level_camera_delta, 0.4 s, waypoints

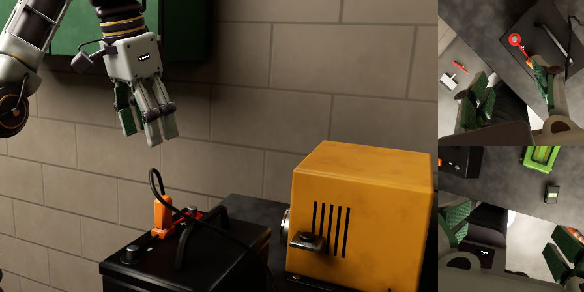R -249 -22 353, 0 100 0, -42 0 -91, 112. L -108 146 676, 19 97 17, 62 1 -78, 70. Camera 495, 1 25 97, 100 -3 0

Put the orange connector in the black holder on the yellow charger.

R500499500500500500500 L510550414508451493500
